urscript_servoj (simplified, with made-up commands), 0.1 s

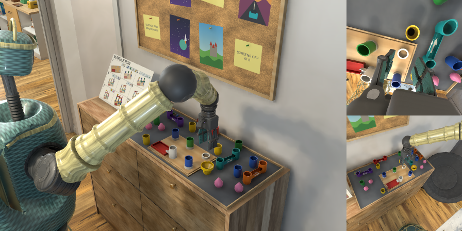R joints 139 31 25 101 -49 -57 37, 766 -276 107, -1 0 -100, -7 -100 0, 55. Torso joints 670. Base. Camera -244 -1204 1026, 57 66 -49, 75 -67 -3
servoj([2.4259, 0.5421, 0.4340, 1.7666, -0.8549, -0.9922, 0.6485])
rq_move(130)
set_torso([0.670])
set_base([0.000, 0.000, 0.0000])

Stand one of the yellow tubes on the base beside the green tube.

servoj([2.3505, 0.5162, 0.4619, 1.6451, -0.8378, -1.0131, 0.5985])
set_base([0.000, 0.000, 0.0003])
